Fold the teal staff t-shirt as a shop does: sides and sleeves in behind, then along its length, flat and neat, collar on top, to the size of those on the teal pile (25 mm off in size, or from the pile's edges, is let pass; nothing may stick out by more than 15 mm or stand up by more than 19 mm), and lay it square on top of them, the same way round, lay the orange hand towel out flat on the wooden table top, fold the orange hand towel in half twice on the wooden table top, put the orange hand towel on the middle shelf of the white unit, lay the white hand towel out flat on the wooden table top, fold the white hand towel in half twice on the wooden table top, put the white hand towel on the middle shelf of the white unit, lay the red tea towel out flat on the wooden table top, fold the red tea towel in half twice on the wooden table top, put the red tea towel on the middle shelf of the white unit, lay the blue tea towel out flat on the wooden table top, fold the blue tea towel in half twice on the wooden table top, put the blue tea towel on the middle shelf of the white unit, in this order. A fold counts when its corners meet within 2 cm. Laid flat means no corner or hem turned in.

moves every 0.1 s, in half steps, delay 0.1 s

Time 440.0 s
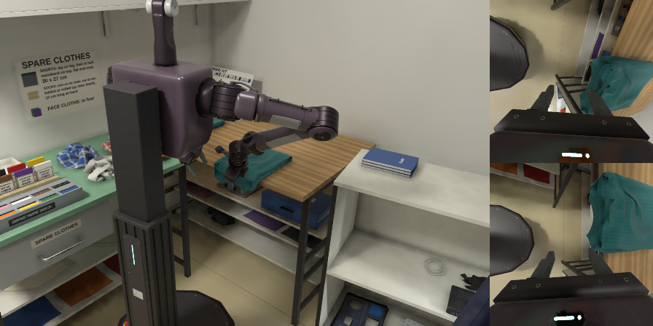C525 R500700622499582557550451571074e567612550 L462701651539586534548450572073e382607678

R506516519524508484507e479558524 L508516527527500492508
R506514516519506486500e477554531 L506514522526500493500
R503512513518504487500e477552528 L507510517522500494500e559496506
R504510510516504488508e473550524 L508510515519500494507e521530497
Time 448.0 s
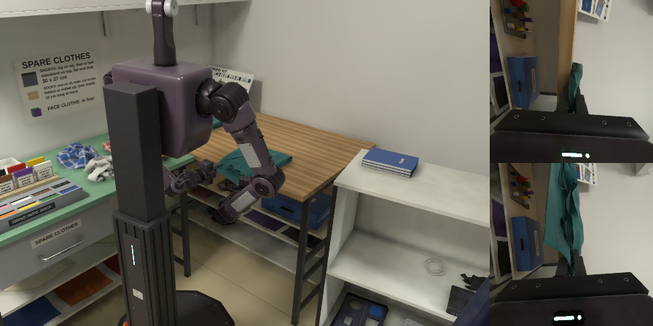C525 R520713655535503594502400503008e528660550 L482713687560503580502400503009e389659638

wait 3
R499494499499500501500 L499494499497500503500
R499488499496500504500e520488501 L499486499496500504500
R500480500494500505500 L500478500494502505500
R501472501493500507500 L500472500493502507500
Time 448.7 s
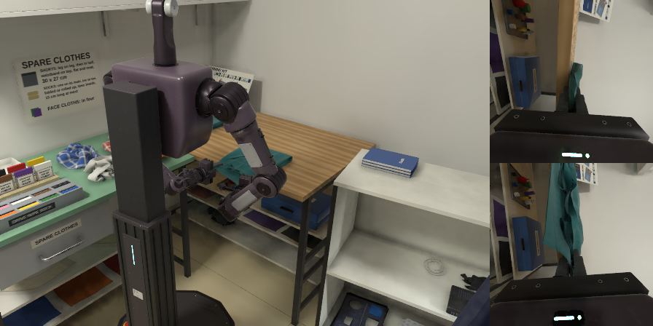C525 R520711655535507594505400505008e532658549 L482711687560508579505400506009e386657641

R500468500493500507500 L501466501493500507500
R501464501493500507500 L501464501493500507500
R503462503491500508500 L501462501491500508500
R504462504490498509500 L503462503491500508500
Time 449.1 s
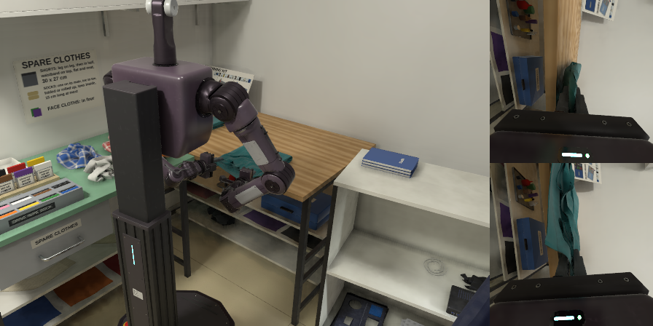C525 R520705656534514593510401511008e539653546 L482705688560515579510401511009e380653646

R505460506488500511500 L505460506490500509500
R507456507485500510500 L505456509485500510500
R508452509484500512500 L508454509484500512500
R511450512484500515500 L511450512487500512500
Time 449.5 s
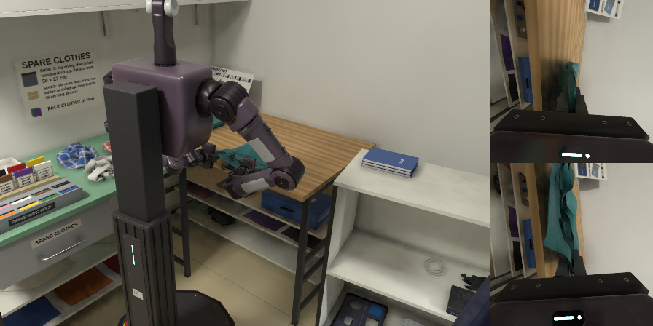C525 R522694658532528591519404523008e546647544 L484695690558529576518404522009e375647651

R512450513484500515500 L513450515487500512500e491470532
R513450515484500515500e538458501 L515448516485500513500
R513450518484498515500 L515450516485500513500
R513448518485498513500 L515448516485500510500
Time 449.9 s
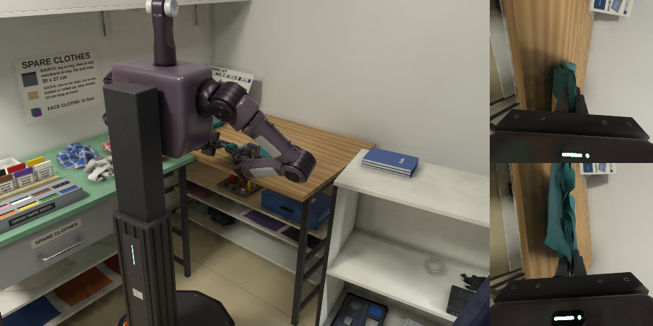C525 R525684662528542586529411534008e554638543 L487684694554542573527409532008e373641657

R515450516487500512500 L515450516487500509500
R516450518487500512500 L516450518490500509500
R519452521488500511500 L519452521491500508500
R520454522487500509500 L521452524493500507500
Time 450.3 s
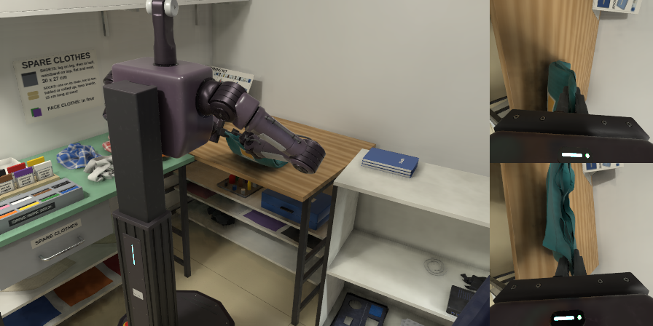C525 R528674666525551582536416542008e558632543 L491674698551551569533414539008e373639659

R520452525488498511500 L521452524493502507500
R518452524488498511500 L520452522491502508500
R517452519487500509500 L517450519491500508500
R513452515487500509500 L515450516491500508500
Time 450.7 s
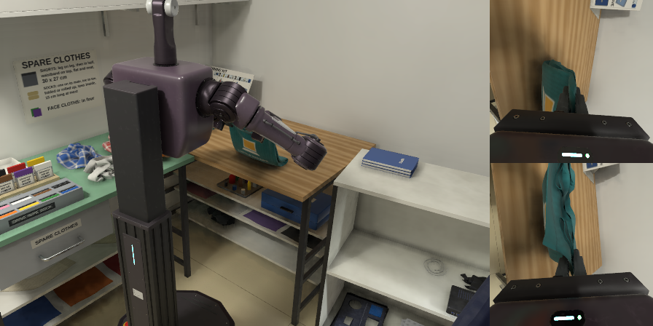C525 R534662672520561577542424549008e558633549 L496662704549558565538419544008e381646655

R509450510488500508500 L511448512494500505500
R508448506490500506500 L508446509496500504500
R505446506491500505500e502484560 L504444507
R505444506494500505500e505474554 L505442506497498503500
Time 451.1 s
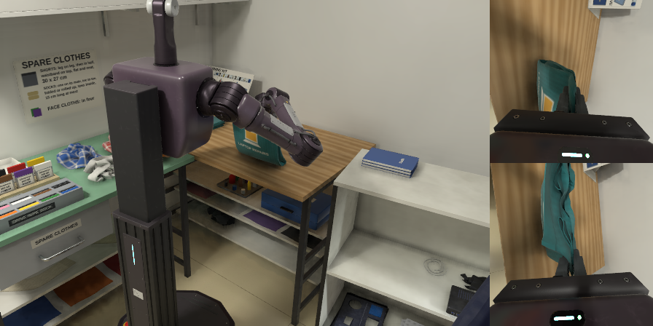C525 R536651674516567573546430554008e557632561 L498651707547562563540422547008e395654649

R504440504494500505500e513456550 L505440506
R504440504493500504500e521438545 L504438504499500501500
R503440503494500502500e522428537 L503438503
R501440501496500504500e520428528 L501440501499500501500
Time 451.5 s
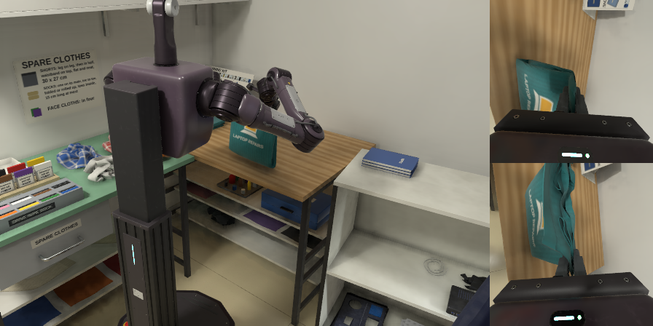C525 R537638676515570570548433557008e561620570 L499638708546563562541423548008e411656644

R500448500496500504500e514440522 L500448500
R499462499e509454513 L499462499
R496480498e504474507 L497480500
R496494498499500501500 L496492498
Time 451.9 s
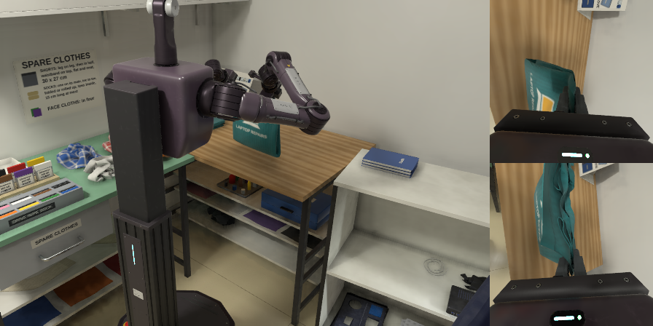C525 R538630676513572569549435558008e564609572 L500630708546564562541423549008e421654642

hold
hold
L499498499499500501500
hold
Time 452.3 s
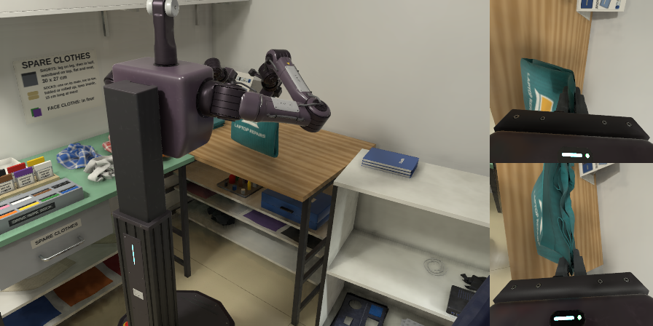C525 R538630676513572568550436558008e564609573 L500630708545564562541423549008e421654642

hold
hold
hold
hold
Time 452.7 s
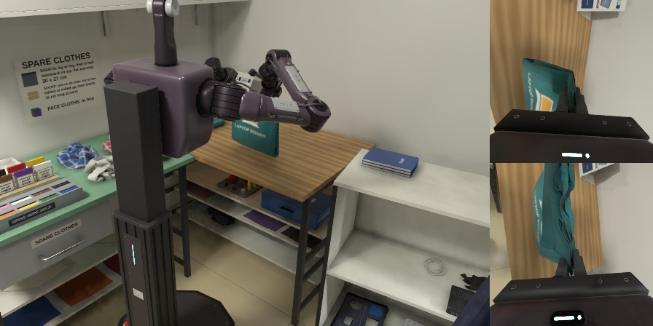C525 R538630676513572568550436558008e564609573 L500630708545564562542424549008e422654642

hold
hold
hold
hold
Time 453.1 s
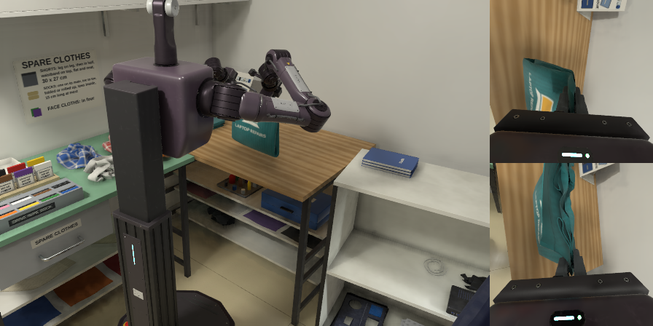C525 R538630676513572568550436558008e564609573 L500630708545564562542424549008e422654642

hold
hold
hold
hold
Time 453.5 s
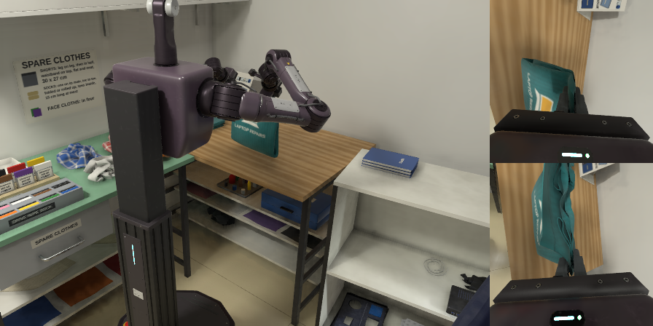C525 R538630676513572568550436558008e564609573 L500630708545564562542424549008e422654642

hold
hold
hold
B501500501
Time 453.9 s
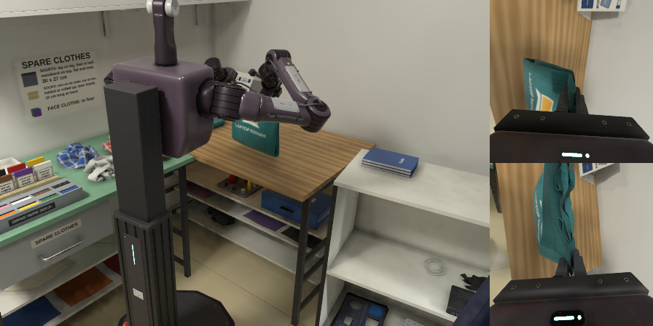C525 R538630676513572568550436558008e564609573 L500630708545564562542424549008e422654642

B505499505
B510497510
B515496515
R500500503 L500502503 B520495520
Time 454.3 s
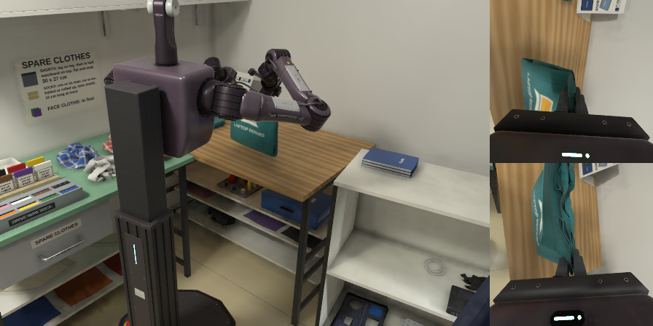C525 R537630680512572569548436559008e566609579 L499629711544564563541423550008e422654644

B524494524
R497498500 B528493529
B533492533
B537491536
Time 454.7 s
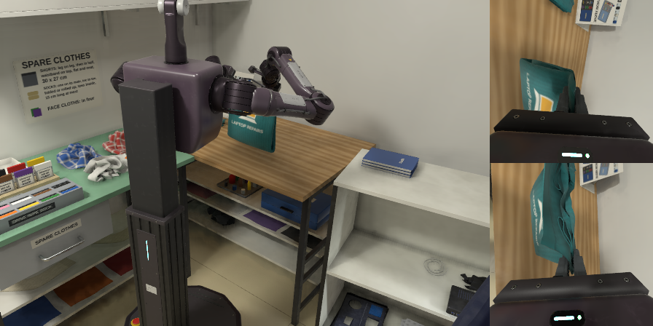C525 R535630699505572569543436564008e573609599 L494630726538564567536424554008e424654652

B539490539
B542490543
B545490546
B547489547
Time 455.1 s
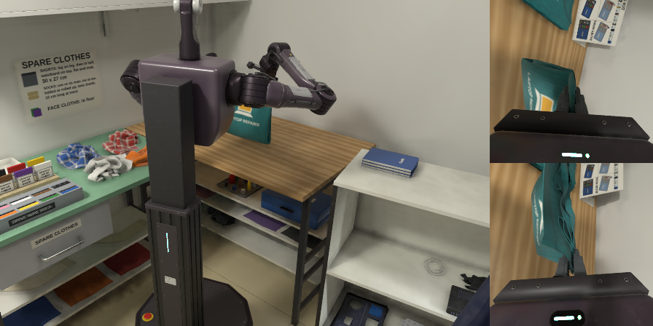C525 R530630724496572569534436569008e580609631 L485630746529564571529424558008e425654663

B549488549
B550488550
B551489551
B551489551
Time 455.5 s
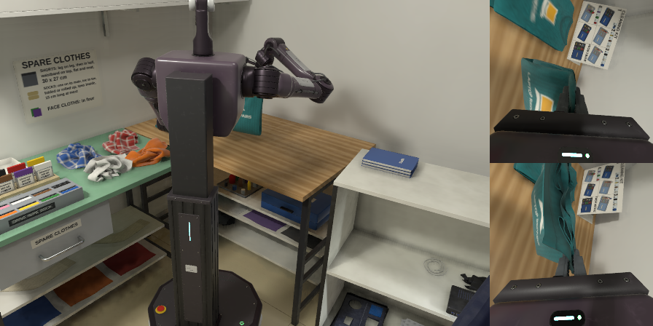C525 R521630750487572568525436573008e583609669 L474630766519565574521424561008e425654677

B551489551
B550489550
B549489549
B547489547
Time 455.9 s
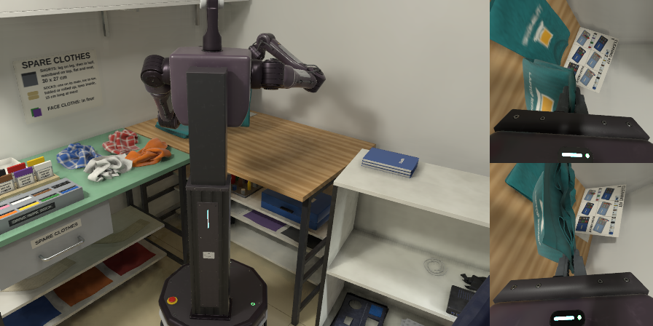C525 R503630781475572565512436576007e580609707 L454630788506565576510424564008e423654691

B545489545
B542490543
B539491540
B535492536
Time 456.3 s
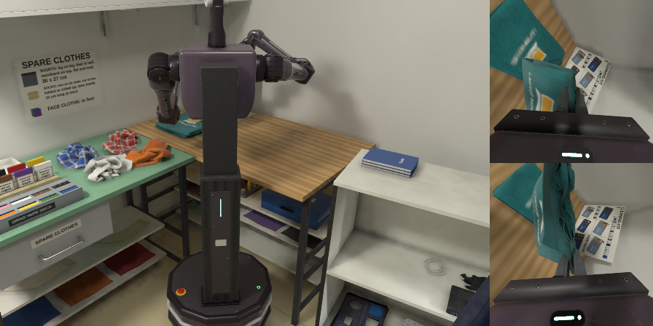C525 R489630800468572561503436577007e573609739 L439630801497565576502424565008e419654702

B531492532
B528493528
B524494523
B519495519
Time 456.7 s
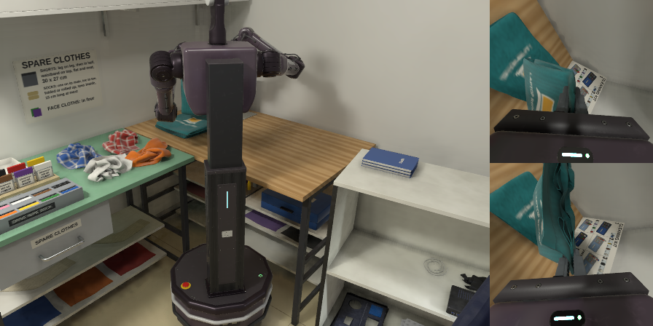C525 R474630815462572558495436577007e566609759 L425630811489565576496424565008e416654709

B514496514
B509497509
B504499505
hold
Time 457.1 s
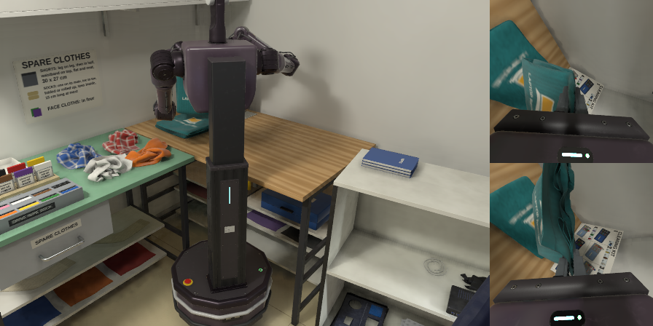C525 R470630819460572556492436576007e563609766 L420630814487565575494424564008e414654711

hold
hold
hold
hold
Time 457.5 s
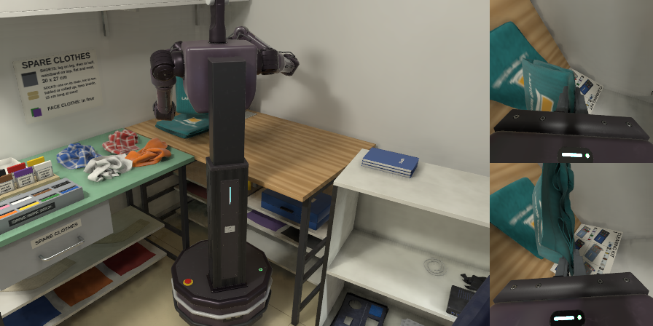C525 R470630819460572557492436576007e562609766 L420630813487564575494424564008e414654711

hold
hold
hold
hold
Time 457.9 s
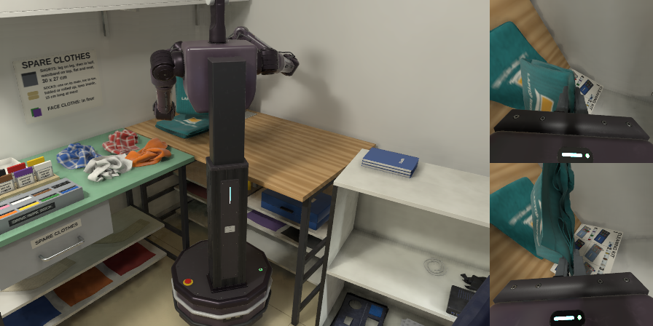C525 R469630819460572556492436576007e562609766 L420630814487565575494424564008e414654711

hold
hold
hold
hold
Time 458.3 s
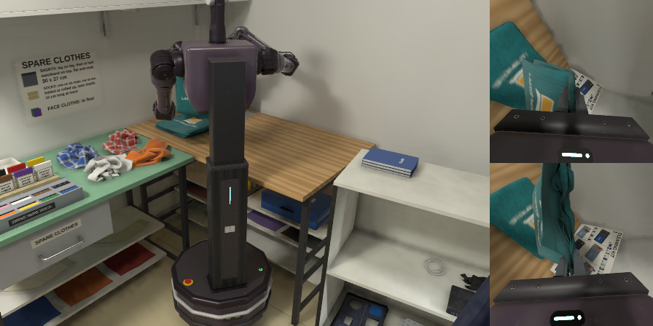C525 R470630819460572556492436576007e562609766 L420630814487565575494424564008e414654711

hold
hold
hold
Le490502495
